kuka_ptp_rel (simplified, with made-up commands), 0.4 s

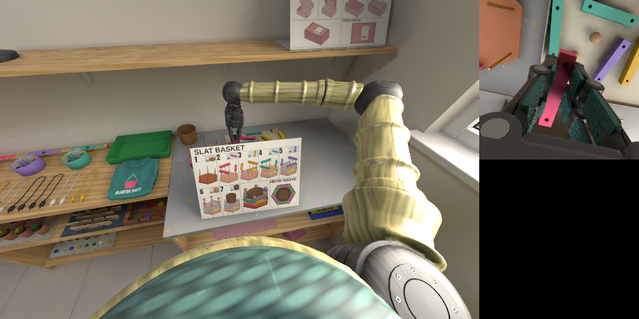R joints 101 50 78 107 -84 -85 -111, 723 -221 142, -1 -1 -100, -22 -97 1, 17. Torso joints 589. Base. Head -20 47. Camera 125 -28 657, 64 -23 -73, -34 -94 0

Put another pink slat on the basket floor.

PTP_REL {A1 -1.53, A2 -8.48, A3 1.31, A4 -6.65, A5 0.41, A6 0.26, A7 -0.11}
GRIP(0.0)
SET_torso({t1 0.8})
